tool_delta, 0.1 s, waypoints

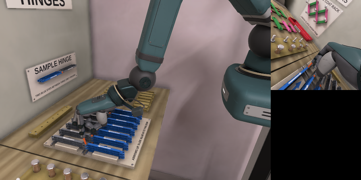R -135 341 427, -28 96 -6, -95 -28 -15, 0, tips 21 44 80, 17 49 125, 6 43 75. Base. Camera 414, 2 41 91, 100 -4 0

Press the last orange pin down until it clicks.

R498499504501500500500t500500500i499500500m500500500 B500500500
